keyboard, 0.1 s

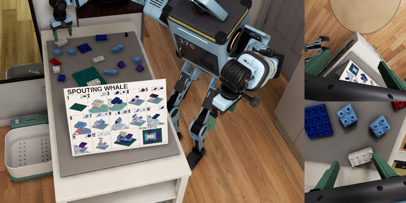R -424 1226 1573, 1 100 1, -80 1 -60, 75. L 296 915 766, 0 100 0, -70 0 -71, 110. Base. Camera 1296, 4 74 67, 100 -6 0

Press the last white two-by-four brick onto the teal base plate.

R> f1 w1 q1
